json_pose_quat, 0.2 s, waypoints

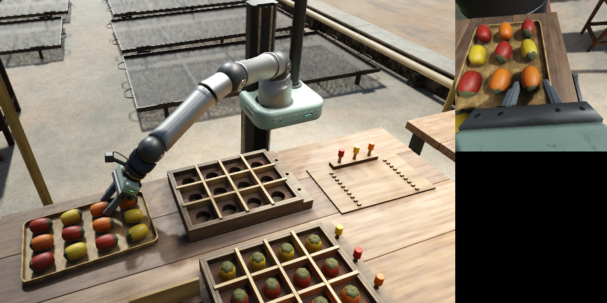R 431 -757 32, 2 -70 -71, -100 -4 0, 49. Base. Camera 1297 -694 802, -76 28 -59, 36 93 -1
{"arm": {"position": [0.431, -0.757, 0.032], "rotation": [0.265, 0.666, -0.641, 0.274], "gripper": 0.049}, "base": [0.000, 0.000, 0.000]}

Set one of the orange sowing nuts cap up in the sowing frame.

{"arm": {"position": [0.430, -0.759, 0.028], "rotation": [0.266, 0.666, -0.640, 0.274]}}
